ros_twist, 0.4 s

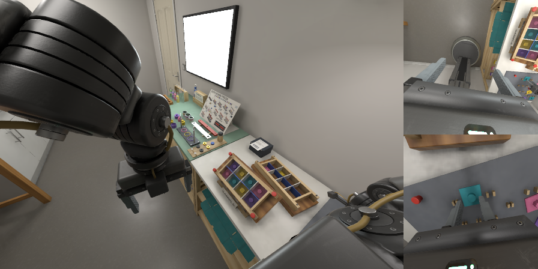R 96 -647 913, 0 0 -100, 9 -100 0, 38. L 315 -19 1285, 0 0 -100, 0 -100 0, 110. Base. Camera 129 -36 1587, 73 -32 -60, -40 -91 0

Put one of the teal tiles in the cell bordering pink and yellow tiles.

right_twist: {linear: {x: 0.000, y: -0.001, z: -0.010}, angular: {x: 0.00, y: 0.00, z: 0.00}}
right_gripper: {position: 0.038}
left_twist: {linear: {x: 0.000, y: 0.000, z: 0.000}, angular: {x: 0.00, y: 0.00, z: 0.00}}
left_gripper: {position: 0.110}
cmd_vel: {linear: {x: 0.000, y: 0.000}, angular: {z: 0.000}}
